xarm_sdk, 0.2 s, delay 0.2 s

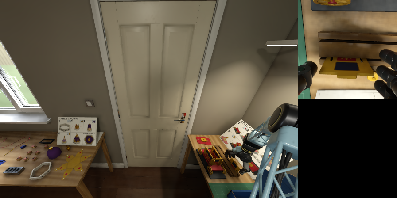R 671 -347 84, 2 0 -100, 97 24 2, 101, tips 0 -64 176, 30 61 178, 0 61 178, -30 61 178. Base. Camera 29 226 941, 85 23 -47, 25 -97 0
arm.set_servo_cartesian([670.5, -347.0, 84.0, 178.9, 0.0, 103.7])
arm.set_gripper_position(565)
arm.move_thumb(0.0, -63.7, 176.0)
arm.move_index(30.3, 61.4, 178.0)
arm.move_middle(0.0, 60.8, 178.4)
arm.move_ring(-30.3, 61.5, 178.1)
base.move(0.0, 0.0, 0.0)

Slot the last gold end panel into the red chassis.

arm.set_servo_cartesian([670.5, -347.3, 83.1, 178.8, 0.1, 103.7])
arm.set_gripper_position(510)
arm.move_thumb(0.0, -55.7, 176.0)
arm.move_index(30.3, 56.4, 178.0)
arm.move_middle(0.0, 56.8, 178.4)
arm.move_ring(-30.3, 56.4, 178.1)
base.move(0.1, 0.0, 0.0)
